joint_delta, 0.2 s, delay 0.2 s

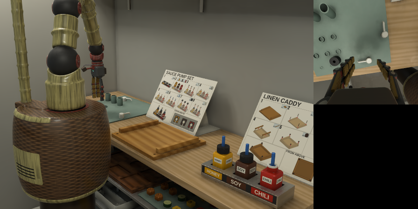R joints -31 23 35 85 -1 37 57, 529 302 128, -1 -2 -100, -41 -91 2, 76. Torso joints 345. Base. Camera -937 -1148 664, 78 56 -28, 58 -82 0

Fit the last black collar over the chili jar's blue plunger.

R442614450371512560471500 B500500500
